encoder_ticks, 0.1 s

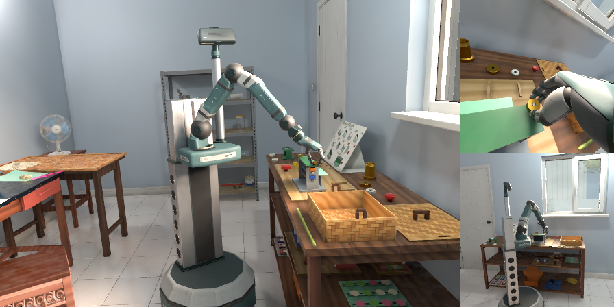R joints -41 30 110 -1 27, 489 404 162, -10 27 -96, 94 34 0, 19, tips 8 30 123, 25 62 125, 7 65 126. Torso joints 608. Base. Camera 1685 -709 543, -86 47 -20, 48 87 -5
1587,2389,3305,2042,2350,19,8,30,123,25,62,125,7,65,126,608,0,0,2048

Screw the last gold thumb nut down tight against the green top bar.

1587,2390,3303,2044,2337,5,7,30,123,24,62,125,6,65,126,608,0,0,2048
